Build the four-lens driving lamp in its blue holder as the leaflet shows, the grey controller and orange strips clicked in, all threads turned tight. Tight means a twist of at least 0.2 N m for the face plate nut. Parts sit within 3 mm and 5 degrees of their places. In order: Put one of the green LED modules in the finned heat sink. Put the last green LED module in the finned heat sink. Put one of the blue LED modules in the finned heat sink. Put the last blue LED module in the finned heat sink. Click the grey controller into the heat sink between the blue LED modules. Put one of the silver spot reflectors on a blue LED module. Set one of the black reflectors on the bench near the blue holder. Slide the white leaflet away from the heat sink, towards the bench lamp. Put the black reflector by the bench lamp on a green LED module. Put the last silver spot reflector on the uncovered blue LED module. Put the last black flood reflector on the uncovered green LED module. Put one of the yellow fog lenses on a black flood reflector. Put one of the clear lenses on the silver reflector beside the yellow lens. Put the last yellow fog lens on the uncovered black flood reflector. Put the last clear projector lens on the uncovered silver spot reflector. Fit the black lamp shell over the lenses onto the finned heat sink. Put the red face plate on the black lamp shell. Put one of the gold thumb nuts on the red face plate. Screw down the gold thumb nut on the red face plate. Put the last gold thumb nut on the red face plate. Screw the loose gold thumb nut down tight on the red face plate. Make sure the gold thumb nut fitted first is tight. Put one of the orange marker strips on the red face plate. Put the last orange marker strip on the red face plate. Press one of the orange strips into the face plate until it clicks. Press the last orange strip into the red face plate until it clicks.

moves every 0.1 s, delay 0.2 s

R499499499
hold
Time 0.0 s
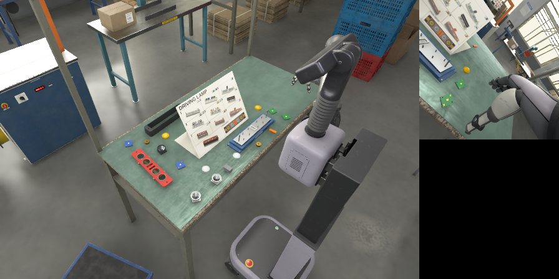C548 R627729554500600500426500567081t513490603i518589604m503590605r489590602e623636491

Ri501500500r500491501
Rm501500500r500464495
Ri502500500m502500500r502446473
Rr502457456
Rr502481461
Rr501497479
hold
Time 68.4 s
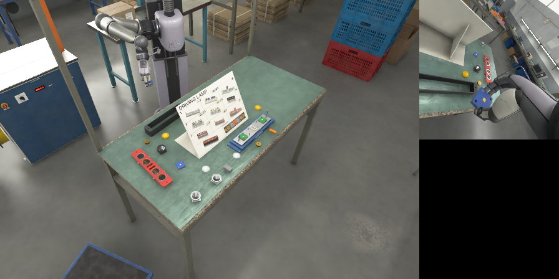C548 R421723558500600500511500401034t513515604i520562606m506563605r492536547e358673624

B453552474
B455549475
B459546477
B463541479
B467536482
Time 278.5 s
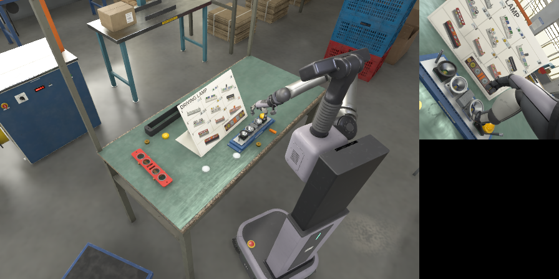C548 R567751518500600501417500555053t512507605i520572605m506572605r492534555e652671510

R463500443499487500500
R463500443499486500500
R463501444499486501500e452503496
R464505447500487501500e452507495
R468512452500488501500e453513495
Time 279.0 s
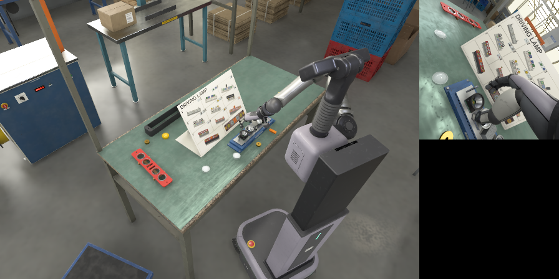C548 R551752494501600501407500537053t512507605i520572605m506572605r492534555e633669510

R477523464500491500500e460520498
R486533478
R493539490
R498540497500499501500
R500534499
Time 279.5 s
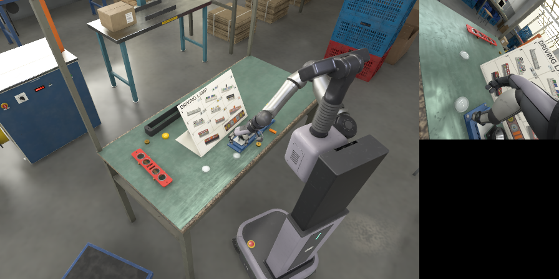C548 R539758476500600501403500522053t512507605i520572605m506572605r492534555e614675509

R500525500
R500514499500500500500
hold
hold
R500500500
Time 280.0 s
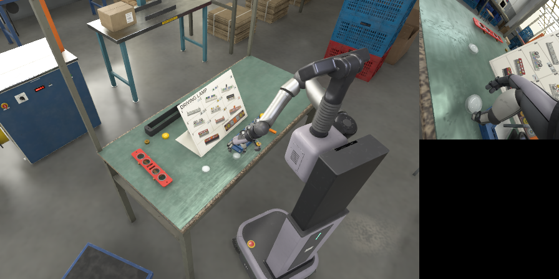C548 R538772475500600500402500521053t512507605i520572605m506572605r492534555e609686511

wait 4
R500499500
hold
hold
R500500500
hold
hold
R501504499
R501509499
R501513499
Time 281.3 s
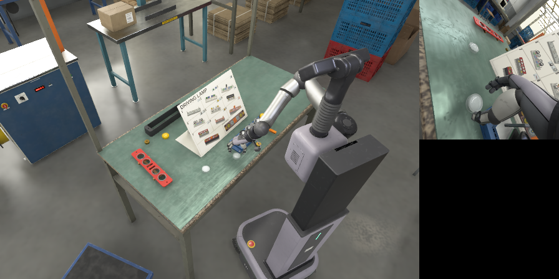C548 R538772476500600500402500522053t512507605i520572605m506572605r492534555e609686511

R500515500
R500515499
R500513500
R500508499
hold
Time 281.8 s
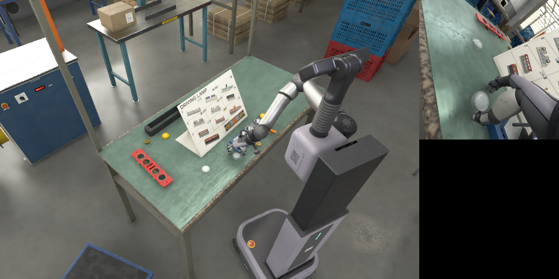C548 R538778476500600500402500522053t512507605i520572605m506572605r492534555e608691512

hold
Rt500504500i500496500m500496500
Rt500505500m500495500
Ri500495500m500495500
Rt500504500i500495500m500495500
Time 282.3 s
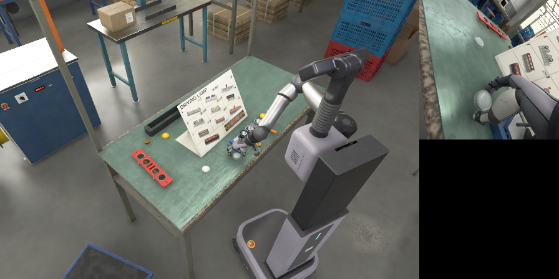C548 R538780476500600500402500522049t512508605i520570605m506571605r492534555e608693512

Rt500504500i500495500m500495500
Rt500504500i500495500m500495500
Rt500504500i500495500m500495500
Rt500501500i500495500m500495500
Ri500499500m500499500
